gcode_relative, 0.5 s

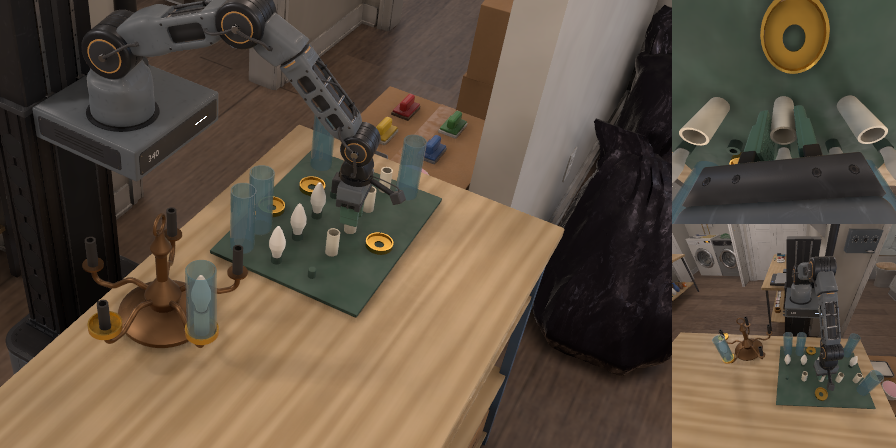R 592 108 54, 0 0 -100, 20 -98 0, 26. Base. Camera 1191 -1239 1259, -33 69 -64, 87 49 9

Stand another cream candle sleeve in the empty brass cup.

G91 G1 X-0.7 Y-2.2 Z27.0 A0.0 B0.0 C-0.2 S21.1
